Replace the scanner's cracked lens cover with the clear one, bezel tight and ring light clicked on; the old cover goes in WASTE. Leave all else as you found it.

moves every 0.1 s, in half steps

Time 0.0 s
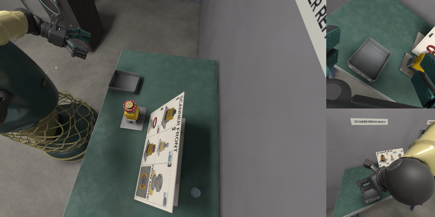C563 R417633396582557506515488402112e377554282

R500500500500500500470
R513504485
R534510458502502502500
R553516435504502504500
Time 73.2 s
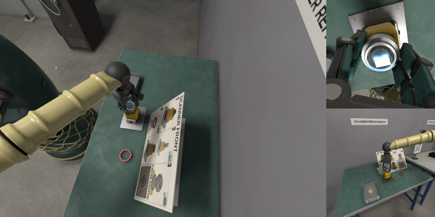C563 R464667336500600499430499428053e388588246

R500504504502602500500e487470515
R500504504502602500500
R498504504502602498500
R498504504502602498500
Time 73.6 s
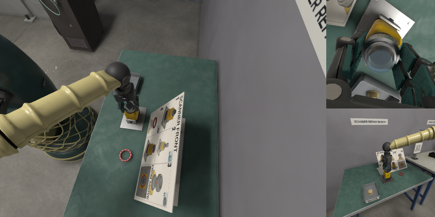C563 R464668336500600500400500497053e385580250

R498504504500596500500
R500504504500560500500
R500504504500522500500
hold
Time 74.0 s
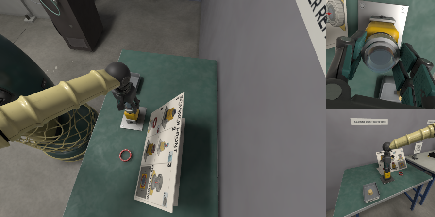C563 R464668336500600500406500533053e383574255

hold
R500504504500500500515
R500504504500500500513
hold
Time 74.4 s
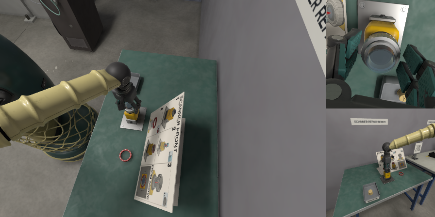C563 R464668337500600500406500533066e383574255

hold
R498498500500492500500
R498498500500454500500
R500498500500414500500
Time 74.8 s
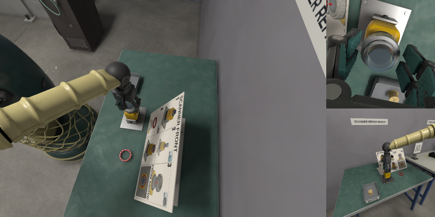C563 R464668337500600500400500510066e383576254

R500498500500396500500e518550463
R500496500500394500500
R500498500500394498500
R500500502500392498500
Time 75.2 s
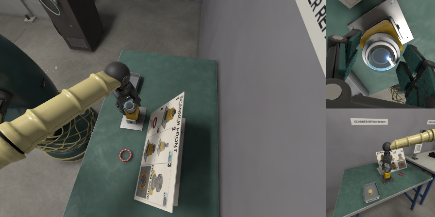C563 R464667336500600500424500435066e387586247

R500500502500392500500
R500500500498394500500
R500500500498394500500
R498500500500394500500
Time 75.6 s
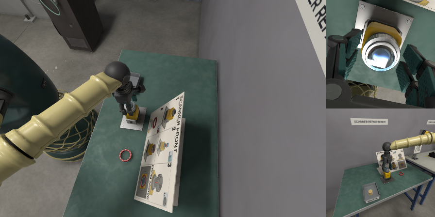C563 R464667336500600500496500400066e390593243

R500500502500394500500e513538483
R500500500500392500500
R500500500500394500500
R500500500500398500500
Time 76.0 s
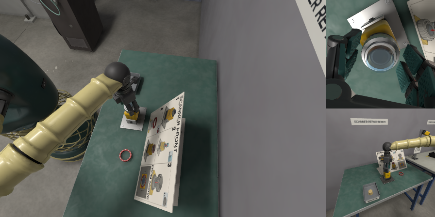C563 R464667336500600500569500428066e392600240

R500500502498398500500
R500500502498398500500
R500498502500398500500
R498500500500400500500e508528490
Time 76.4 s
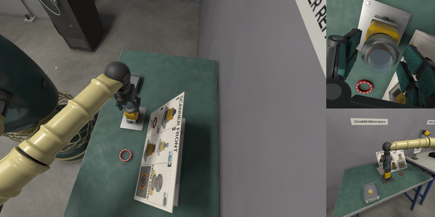C563 R464667336500600500600500497066e394605238

R500500500500400500500
R500500502500398500500
R500500502498398500500
R498500500498398500500
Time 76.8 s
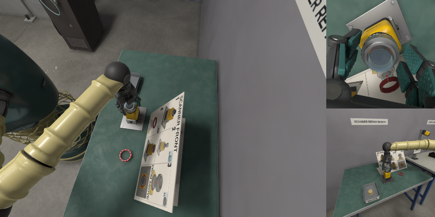C563 R464667336500600500574500568066e396610237

R500500500500398500500e508526494
R500500500500398500500
R500500500500398500500
R500500502500398500500
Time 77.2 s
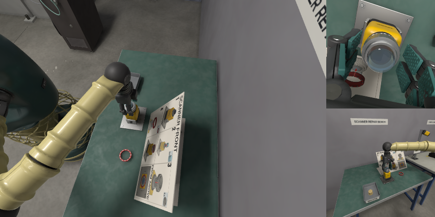C563 R464667336500600500505500600066e397615236

R498500502500398498500
R500500502498400498500
R500500500498412500500
R500498502500450500500e506514500
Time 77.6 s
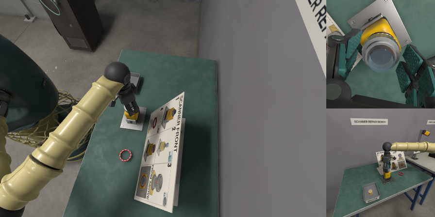C563 R464667336500600500441500581066e398618236

R498500502500484500500
hold
R500498502500500500477
hold
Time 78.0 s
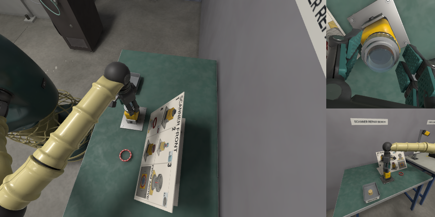C563 R464667336500600500438500579058e399619235

hold
hold
R500500500500514500500
R500502500500554500500
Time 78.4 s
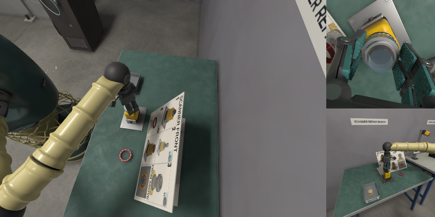C563 R464667336500600500446500584053e399619235

R500502500500588500500
R500502502500602500500
R500502502500604500500
R500502502502604500500e496486504
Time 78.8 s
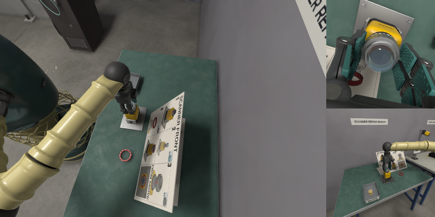C563 R464667336500600500520500598053e397615236

R500502502502604500500
R500502502502604500500
R500502502502604500500
R500502502502604500500
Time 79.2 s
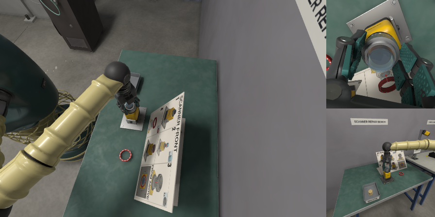C563 R464667336500600499584501555053e396610237

R500502502502602500500e494486502
R500502502502604500500
R500502502502604498500
R500502502502604498500
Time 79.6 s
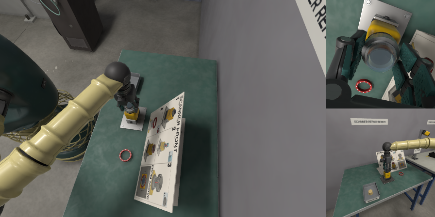C563 R464667336500600500598500479053e394606238

R500502502502604498500
R500502502500604500500
R500502502500604500500e494480508
R500502504500604500500
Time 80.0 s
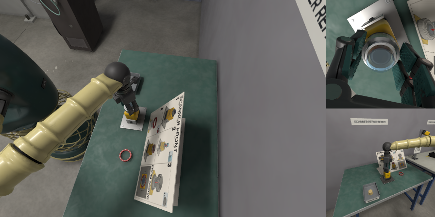C563 R464668336500600500554500416053e392601240

R500502502500604500500
R500502502500604500500
R500502502500604500500
R500504502502602500500
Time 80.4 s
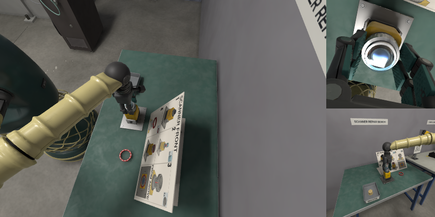C563 R464668336500600500478500402053e390594243

R500504502502602500500e489472511
R500504502500604500500
R500504504500606500500
R500504504502608500500e487466519
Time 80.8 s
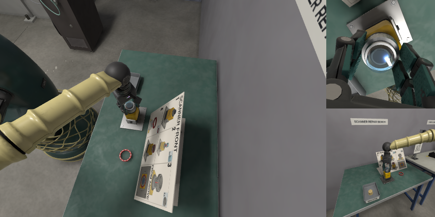C563 R464668336500600500415500448053e387586247

R500504502502610500500
R500504502500610500500
R500504504500608500500
R500504504500598500500e485462529
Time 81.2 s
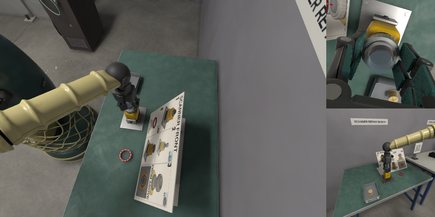C563 R464668336500600500404500527053e384577252

R500504504500558500500
R500504502500520500500
hold
hold
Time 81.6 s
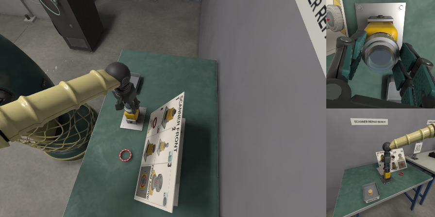C563 R464668336500600500410500544053e383574255

R500504504500498500514
R500504504500498500513
R500502502
hold
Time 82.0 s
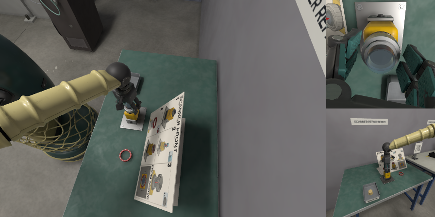C563 R464668336500600500410500543066e383574255

R498498500500490500500
R500498502500452500500
R500498500500416498500
R500498500500400498500
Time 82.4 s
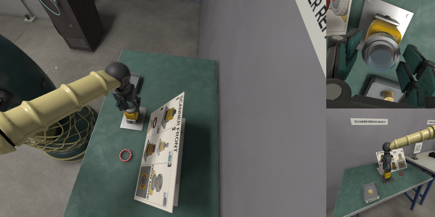C563 R464668336500600500400500501066e384578252

R498496500498398500500
R500498502498398500500e517542475
R500500502500398500500
R500500500500400500500
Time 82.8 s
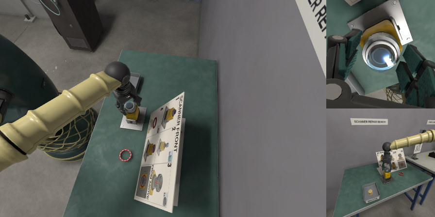C563 R464667336500600500428500430066e387587246

R500500500500400500500
R500498502500398500500
R500500500500398500500
R500500500500398500500e513536485
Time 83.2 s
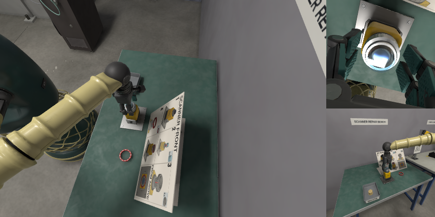C563 R464667336500600500497500400066e390594242

R500500502498398500500
R500500502498398500500
R498500500500398500500
R498500500500400500500
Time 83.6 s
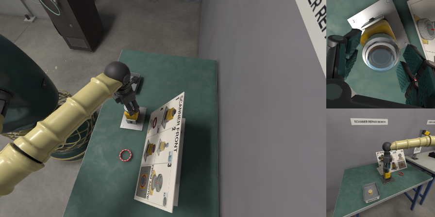C563 R464667336500600500568500427066e392600240

R500500500500400500500
R500500502500398500500e510530491
R500500502500398500500
R500502500500398500500
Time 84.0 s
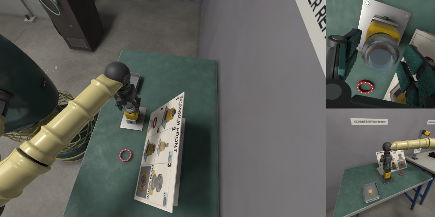C563 R464667336500600500600500496066e394606238

R500500502500398500500
R500498502498398500500
R500498500498398498500
R500500500500400500500e508528492
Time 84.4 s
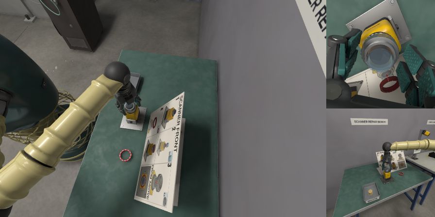C563 R464667336500600500574500567066e396610237

R498500500500400500500
R500502500500398500500
R500500502498398500500
R500500502498398500500
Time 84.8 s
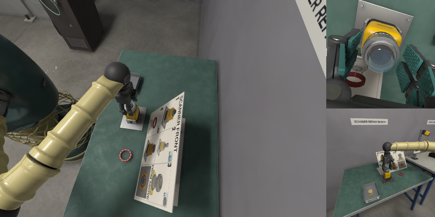C563 R464668336500600500507500600066e397615236

R500498502500398500500
R498500500500398500500
R498500500500408498500e506520498
R500500502500446500500
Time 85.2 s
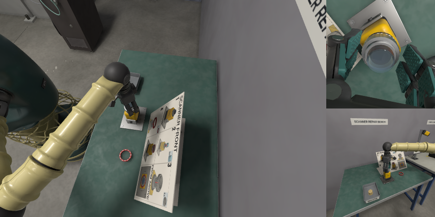C563 R464668336500600500441500580066e398619235

R500500502498482500500
hold
R498498502500502500477
hold
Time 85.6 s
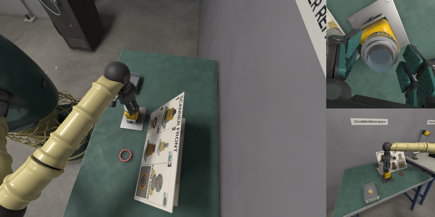C563 R464667336500600500439500579063e399619236

hold
R500500500
R500500502500510500500
R500502502500548500500
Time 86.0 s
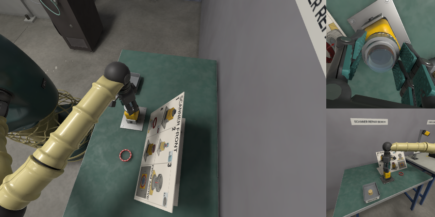C563 R464667336500600500445500583053e399619236

R500502502500586500500
R500502502500600500500
R500502502502602500500e494488500
R500502502502604500500
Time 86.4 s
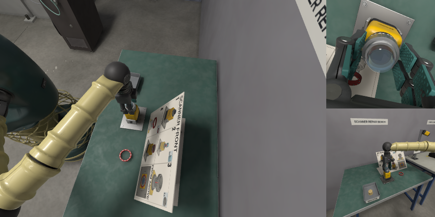C563 R464667336500600500517500599053e398616236

R500502502502604500500
R500502502502604500500
R500502502502604500500
R500502502502604500500e494486502
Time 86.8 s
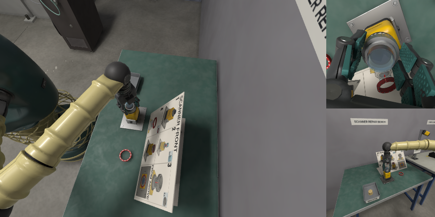C563 R464667336499600500582501557053e396611237

R500502502502604498500
R500502502502604498500
R500502502500604498500
R500502502500604500500
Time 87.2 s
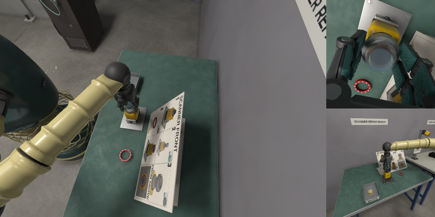C563 R464667336499600500598500481053e394606238

R500502502500604500500e494482504
R500502502500604498500
R500502502500604500500
R500502502500604500500
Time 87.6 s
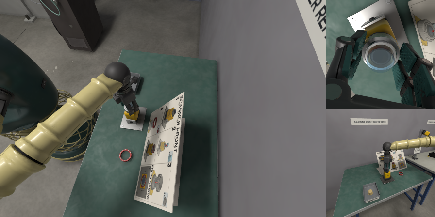C563 R464668336500600500556500417053e393601240

R500502502500604500500
R500502502500604500500
R500502502500602500500e492476510
R500502502502602500500
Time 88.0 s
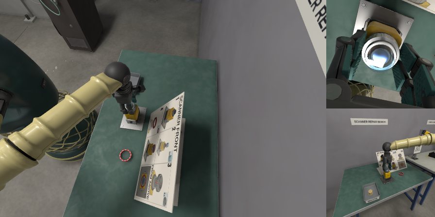C563 R464668336500600500481500402053e391595242

R500504502502604500500
R500504502500606500500
R500504502500606500500
R500504502500608500500
